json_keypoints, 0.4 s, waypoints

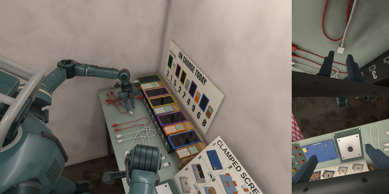R 362 -206 268, 0 0 -100, 0 100 0, 110. L 505 359 44, 11 -32 -94, 95 32 0, 29. Base. Camera 257 -405 866, 30 68 -67, 94 -33 9
{"right": {"points": [361.8, -206.3, 388.0, 362.0, -271.2, 267.9, 361.9, -141.2, 268.0]}, "left": {"points": [491.5, 397.6, 156.8, 528.1, 366.9, 44.0, 481.5, 351.4, 43.8]}, "base": [0.0, 0.0, 0.000]}

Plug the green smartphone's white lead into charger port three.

{"right": {"points": [361.9, -206.4, 387.6, 361.9, -271.3, 267.5, 361.9, -141.3, 267.6]}, "left": {"points": [492.4, 396.8, 126.3, 528.4, 366.2, 13.3, 481.9, 350.3, 13.4]}, "base": [0.2, 0.1, -0.001]}
